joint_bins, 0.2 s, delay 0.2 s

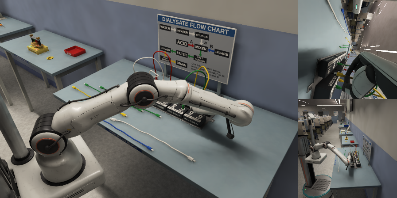R joints 25 62 57 22 122 123, 759 -45 115, 61 65 -44, -70 71 7, 0, tips 25 56 154, 27 73 156, 9 64 89, -14 61 79, -31 60 72. Torso joints 524. Base. Camera 18 -717 836, 44 69 -57, 82 -57 -5

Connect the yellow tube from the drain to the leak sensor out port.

128 128 128 128 128 128 0 128 128 128 128 128 128 128 128 128 128 128 128 128 128 128 128 128 128 128
